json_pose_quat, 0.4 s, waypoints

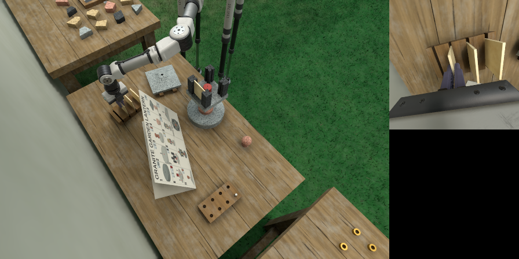R 863 -158 83, 0 0 -100, -92 39 0, 5. Base. Camera 1306 448 1042, -42 -18 -89, -40 92 0
{"arm": {"position": [0.863, -0.158, 0.083], "rotation": [0.002, -0.554, 0.832, -0.002], "gripper": 0.005}, "base": [0.000, 0.000, 0.000]}

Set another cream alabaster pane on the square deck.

{"arm": {"position": [0.856, -0.146, 0.164], "rotation": [0.002, -0.576, 0.818, -0.001], "gripper": 0.000}}
